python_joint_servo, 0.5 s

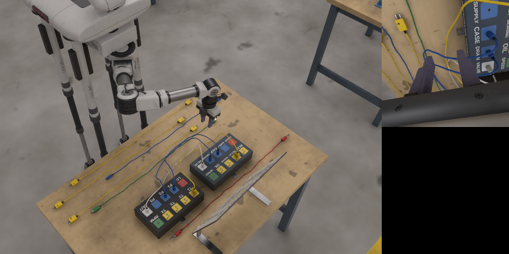R joints 39 106 -90 108 -76 88 -22, 693 118 189, 0 -6 -100, 100 1 0, 36. Torso joints 673. Base. Camera 1511 -815 1649, -45 45 -77, 70 71 1
arm.servo_j([0.685, 1.847, -1.566, 1.893, -1.326, 1.543, -0.378])
arm.gripper.move(0.036)
torso.move(0.673)
base.move(0.000, 0.000, 0.000)

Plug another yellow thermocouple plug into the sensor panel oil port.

arm.servo_j([1.223, 1.424, -1.529, 2.244, -1.318, 1.174, -0.606])
